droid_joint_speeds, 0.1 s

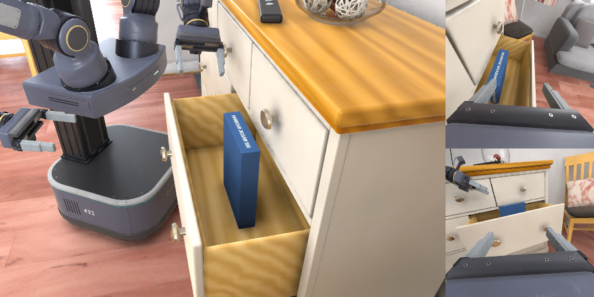R joints 104 40 0 119 61 90 2, 195 -428 261, 96 28 -8, 28 -96 -5, 110. L joints -28 41 10 109 143 8 16, 459 -172 360, 40 -73 -56, -81 -57 17, 98. Torso joints 284. Camera 826 -985 737, -29 76 -58, 94 35 0

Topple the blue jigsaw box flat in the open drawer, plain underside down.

[0.00, 0.03, 0.00, -0.02, 0.00, -0.01, -0.02, 0.00, -0.80, 0.32, -0.75, -0.57, 0.68, -0.58, -0.26, 0.14, 0.010]
